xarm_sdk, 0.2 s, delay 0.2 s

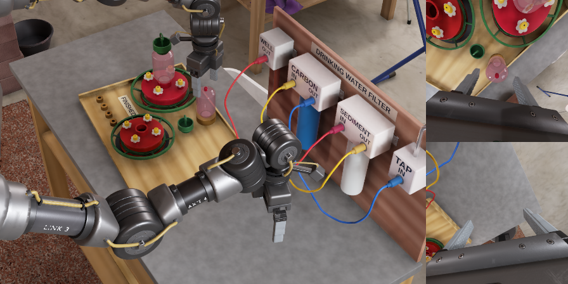R 646 -89 239, 0 0 -100, 0 -100 0, 110. L 607 470 140, 0 1 -100, 69 72 0, 73. Camera 354 -1004 1388, 13 70 -70, 98 -18 0
right.set_servo_cartesian([646.3, -88.7, 238.9, 180.0, 0.0, 0.0])
right.set_gripper_position(850)
left.set_servo_cartesian([606.9, 469.7, 140.5, 179.8, -0.4, 136.4])
left.set_gripper_position(565)

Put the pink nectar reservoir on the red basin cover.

right.set_servo_cartesian([646.5, -89.0, 238.6, 180.0, 0.0, 0.0])
left.set_servo_cartesian([606.3, 468.7, 97.1, 179.8, -0.4, 136.3])
left.set_gripper_position(349)
